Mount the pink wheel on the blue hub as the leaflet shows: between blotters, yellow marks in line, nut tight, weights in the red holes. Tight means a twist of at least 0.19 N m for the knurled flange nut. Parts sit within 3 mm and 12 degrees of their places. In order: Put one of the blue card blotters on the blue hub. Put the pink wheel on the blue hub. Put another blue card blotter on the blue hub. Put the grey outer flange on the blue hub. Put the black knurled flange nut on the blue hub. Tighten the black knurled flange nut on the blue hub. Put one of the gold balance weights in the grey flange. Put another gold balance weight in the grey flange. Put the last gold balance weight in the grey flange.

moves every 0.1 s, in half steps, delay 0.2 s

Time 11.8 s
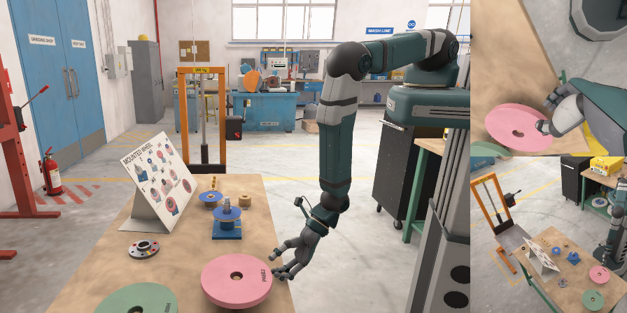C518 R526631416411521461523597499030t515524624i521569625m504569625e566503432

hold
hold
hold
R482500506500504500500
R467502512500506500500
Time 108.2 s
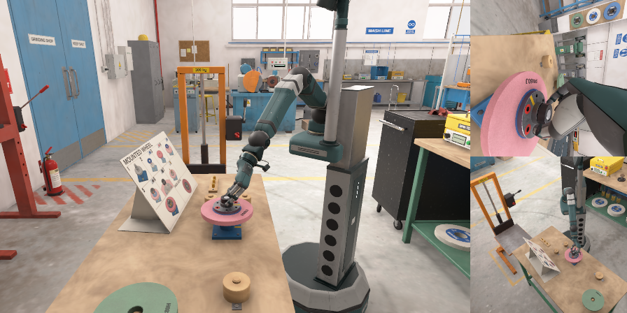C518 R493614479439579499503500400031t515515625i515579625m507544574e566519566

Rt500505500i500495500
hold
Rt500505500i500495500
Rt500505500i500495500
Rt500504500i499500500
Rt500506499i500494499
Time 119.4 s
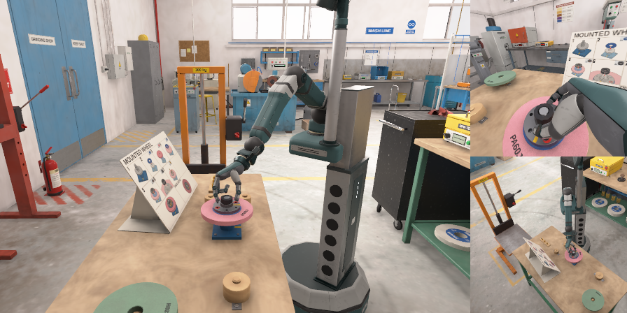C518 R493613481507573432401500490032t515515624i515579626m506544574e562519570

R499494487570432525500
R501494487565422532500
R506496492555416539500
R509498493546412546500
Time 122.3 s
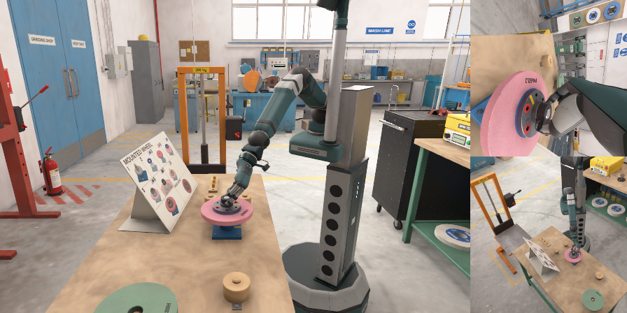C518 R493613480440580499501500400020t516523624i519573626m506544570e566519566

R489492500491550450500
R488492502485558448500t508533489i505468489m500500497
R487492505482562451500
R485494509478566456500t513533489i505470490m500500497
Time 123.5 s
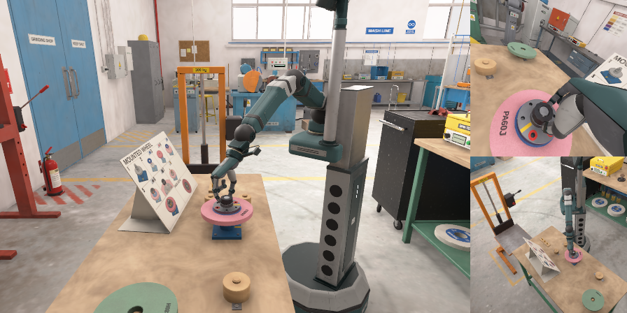C518 R492613481514593465407500463014t503529622i514571625m506545563e561520569

R506502496472520495500
R507498490485508500500
R508498486493502501500
hold
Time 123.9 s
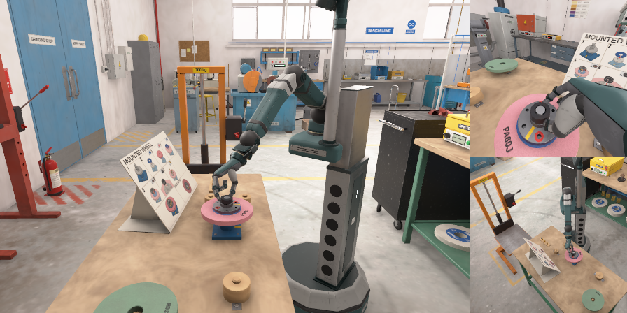C518 R492614482511581443401501484010t503533620i525571626m506545563e562518571

R506496485
Rt510514497i494475492
Rt503504500i497494499
Rt500499500i501501500
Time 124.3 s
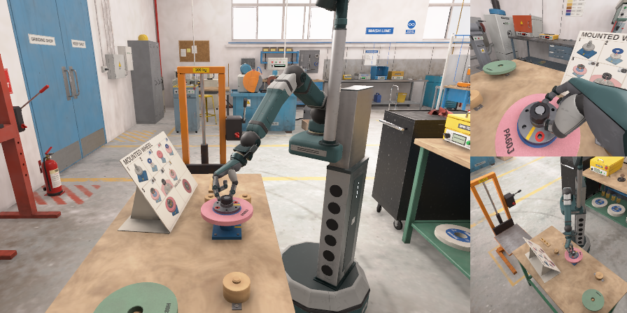C518 R492614482510580441401502486010t503533620i524571626m506545563e562518571

R505500489t502496500i503503500
Rt504492501i503504500m500500501
Rt509483504i498508500m500499505
Rt512482504i495509499m500500506
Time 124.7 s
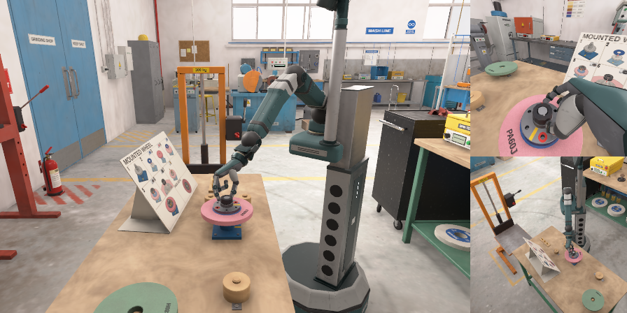C518 R493613481510580440401501485016t499529619i525576626m506545563e562518570

R500498500t515484503i493504499m500500506
R499498502504496502500t509495502i495497500m500500506
R498498499514490504500t504501501i495496500m500499505
R500498496527478507500i497497500
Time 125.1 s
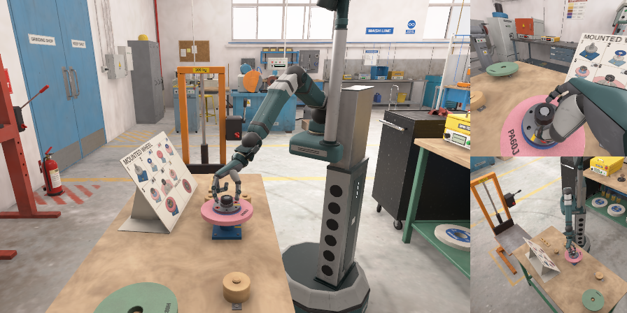C518 R493613480510580440401500484037t513512624i519583625m506544570e562518570

R499498491542462514500
R503496488550448519500t500501500m500500501
R503496488556434528500
R505496489553424533500
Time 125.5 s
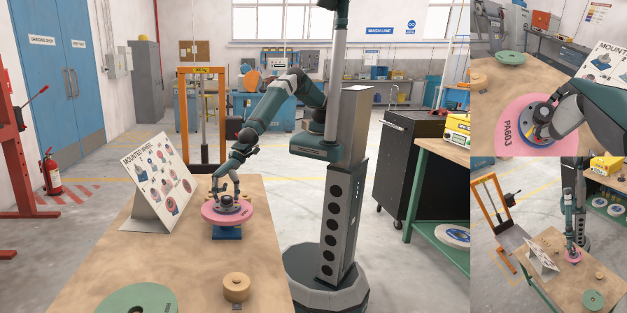C518 R492613480513594468408499460032t515514624i515579625m506543574e561521569

R506498492544428534500
R505500493532438531500
R504500495520456524500
R505500498511472515500
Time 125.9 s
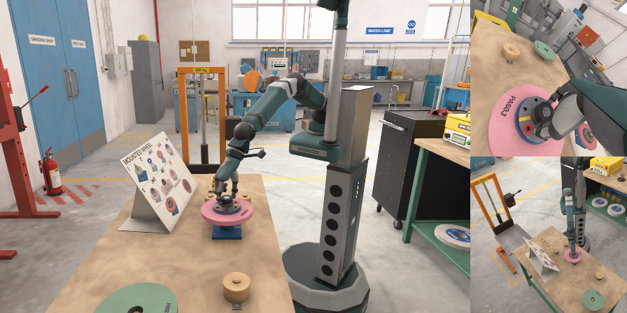C518 R493613480500600500435500424032t515514624i515579625m506543574e561525566

R504500500505488509500
R502498501501496503500
hold
hold
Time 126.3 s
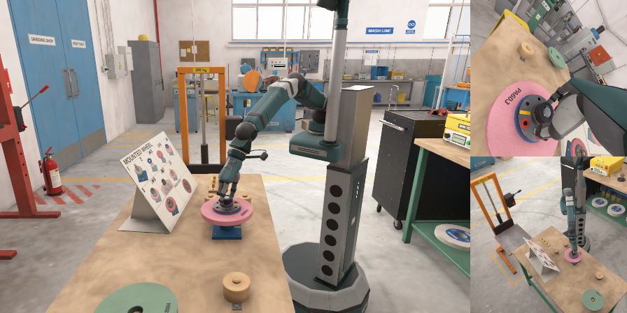C518 R493613480489599507450500413032t515514624i515579625m506543574e562525565

R500500500t500505500i500495500
hold
Ri500495500
Rt500504500i500499500
Rt500504500
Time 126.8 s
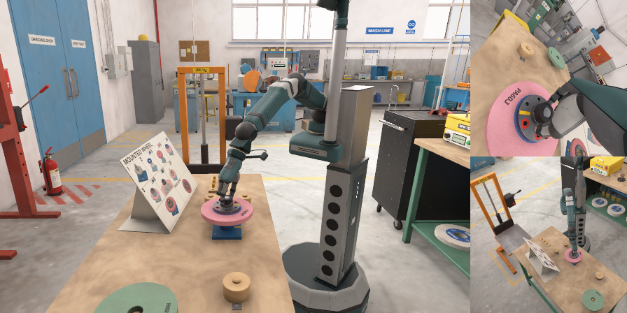C518 R493613480489599507450500413026t515518624i515576626m506543574e562525565

Rt500504500
Rt500500499i500498500
Rt501512497i501485497m500500498
Rt502524494i503474493m500500497
Rt503531490i504468489m500500497
R499498502498502499500m500500497
R499498502494512493500t503531490i504468489m500500497
R497498503491524485500m500500497
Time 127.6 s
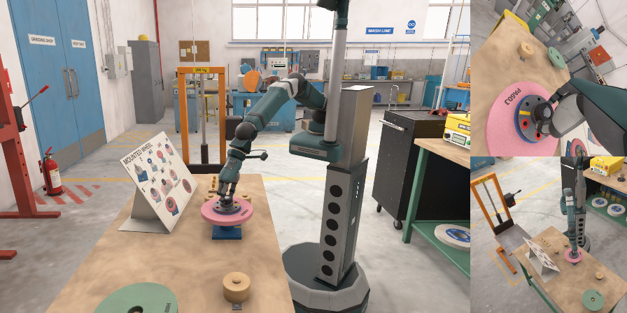C518 R493613480489599507450500413021t515523624i515573625m506543572e562525565

R496498505486532481500m500500497
R495498507483538480500
R494498508480540481500t509531489m500500497
R494498508480538481500
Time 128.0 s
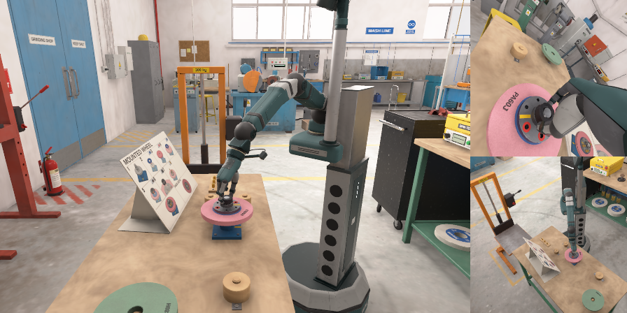C518 R493613479500600500436500423020t510523624i514573625m506543568e561525566

R493498510482530486500t513531490m500500497
R493500510489522491500
R494500508493512495500t517531490m500501498
hold
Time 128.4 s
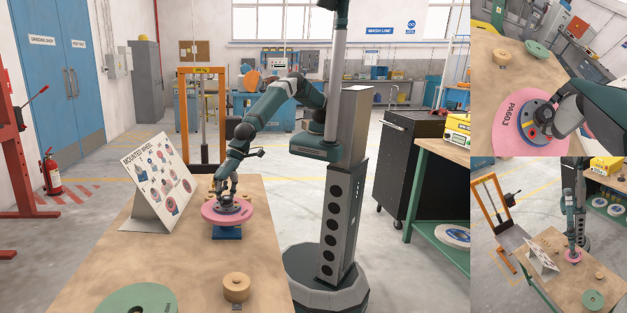C518 R493613479509599488421500439019t505524623i514573625m506544565e561524566

Rt519531490i505469490m500501499
hold
Rt514522494i502478494
Rt503507499i499493499
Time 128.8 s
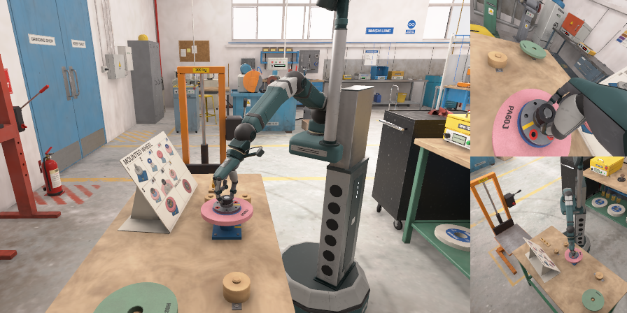C518 R493613479511598485418500442020t505524623i515573625m506545563e561524567

R495498507t498499500i498501500
Rt499497500i498503500
Rt501494500i499505499m500500501
Rt506491501i499506500m500499505
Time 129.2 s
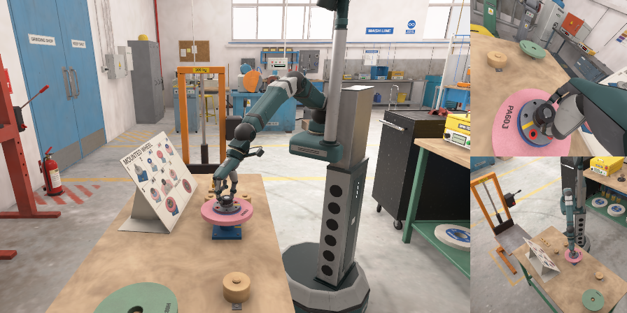C518 R493613479511598485418500442021t504523623i516574626m506545563e561523567

R499500502t508494501i500504500m500498507
Rt508498501i501500500m500498508
R500498500i501498500m500500506
R500488500t503501500m500501504
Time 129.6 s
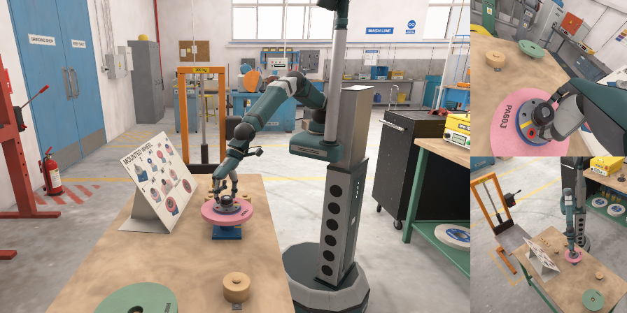C518 R492613480511598485418500443032t509515624i514580625m506543567e561523567

R500476504i500499500
R499458517501500503500m500500502
R497452538502498505500m500500501
R495468574505496509500
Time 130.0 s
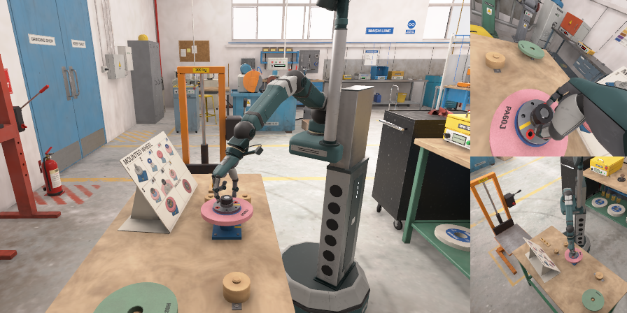C518 R492611480511598485418500443030t514516624i515578625m506543573e561522568

R492490605508494512500
R490502622509494515500
R489506623509496515500
R489506623509496515500
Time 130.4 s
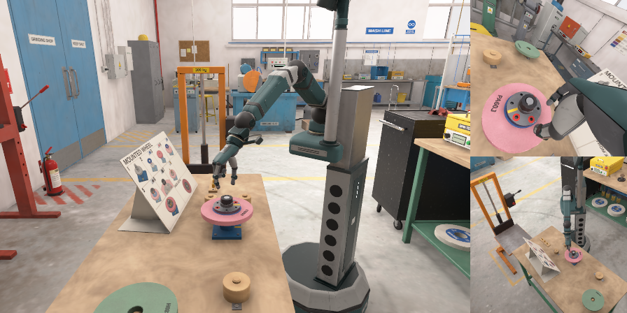C518 R491605497504599488420496441030t514516624i515578625m506543574e564508579

R487506623512496514500
R486504625512498514500
R486504625512500514500
R488506625513500514500
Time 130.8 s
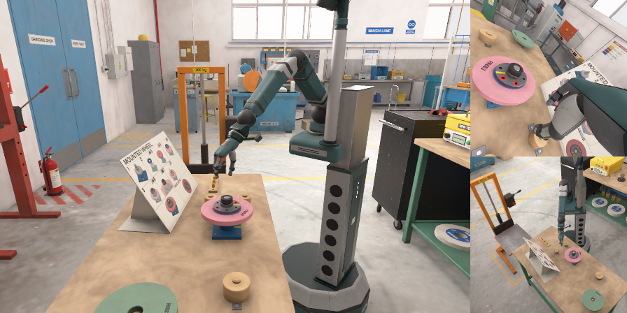C518 R488606519494600494422491438030t514516624i515578625m506543574e566501587

R486506625514500513500
R486506625514502513500
R486506625514502513500
R485504626516504513500
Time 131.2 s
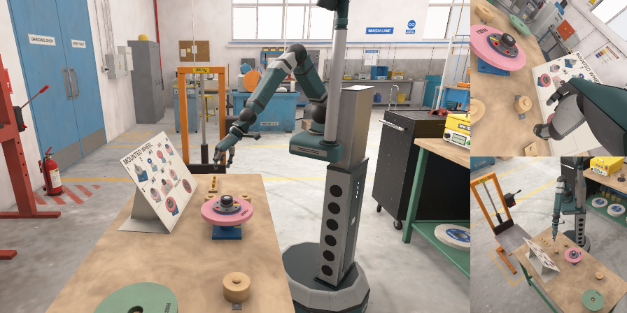C518 R485607548483598503423488437030t514516624i515578625m506543574e568494600

R485506626517504511500
R485506626517506511500
R485506626517506511500
R485504628519506510500
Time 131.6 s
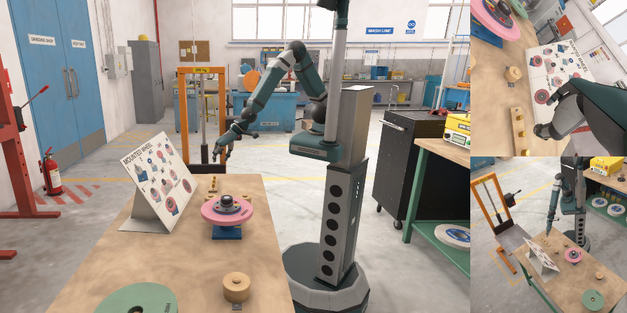C518 R483608573474596514422488438030t515516624i515578625m506543574e568492608

R485506628519506510500
R485506626518508508500
R485506626518508508500
R485506628521508507500
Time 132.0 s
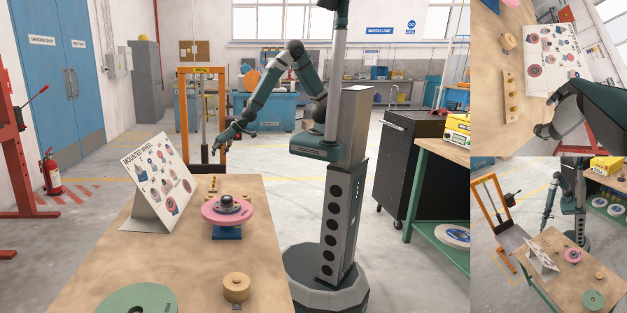C518 R480609596468591525421489440030t515516624i515578625m506543574e568491614

R487508629521508507500
R485508628521508507500
R486506625522508505500
R487504618520508504500
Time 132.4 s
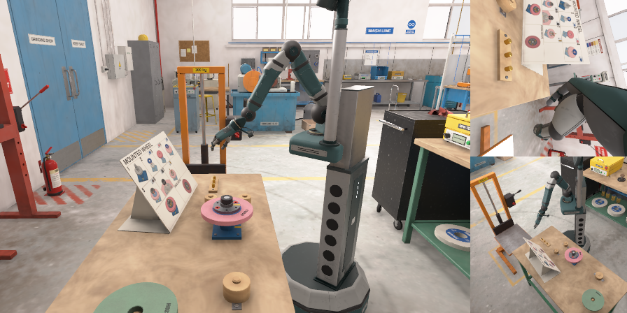C518 R477610621466585540418493443030t515516624i515578625m506543574e566492622

R489504604516508503500
R491504577513506501500
R496504550508504501500
R497502527506502501500
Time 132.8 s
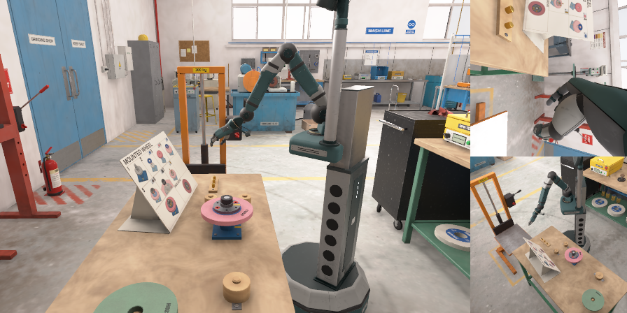C518 R475611645466578552415498447030t515516624i515578625m506543574e563494629

R500500511
hold
R500498500500500500500
hold
